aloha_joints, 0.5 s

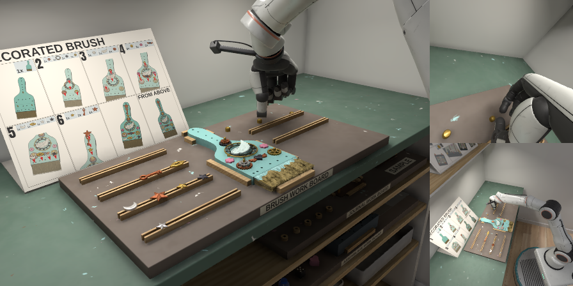R joints 48 33 81 -43 40 41, 531 -594 846, 2 -4 -100, 23 -97 4, 1, tips 25 50 155, 27 83 156, 8 61 106, -14 57 94, -30 55 85. Torso joints 369. Base. Camera 183 320 1205, 44 -80 -41, -89 -46 -4
[0.832, 0.581, 1.411, -0.754, 0.697, 0.721, 0.01, 0.025, 0.050, 0.155, 0.027, 0.083, 0.156, 0.008, 0.061, 0.106, -0.014, 0.057, 0.094, -0.030, 0.055, 0.085, 0.369, 0.000, 0.000, 0.000]

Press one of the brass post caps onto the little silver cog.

[0.825, 0.595, 1.413, -0.772, 0.685, 0.750, 0.01, 0.025, 0.050, 0.154, 0.026, 0.084, 0.156, 0.008, 0.061, 0.106, -0.014, 0.057, 0.094, -0.029, 0.056, 0.084, 0.369, 0.000, 0.000, 0.000]
